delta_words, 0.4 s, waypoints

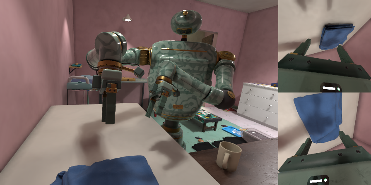R -74 161 360, 5 93 -38, 30 -37 -88, 93. L 69 202 531, -30 80 -53, 29 -45 -84, 89. Base. Camera 1227, 2 22 97, 100 -7 0

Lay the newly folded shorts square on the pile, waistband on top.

R right 35 up 22 near 22 tipaway 6 ccw 1 open 11 L right 12 up 19 away 19 tipaway 4 tipleft 1 open 14 B500500500
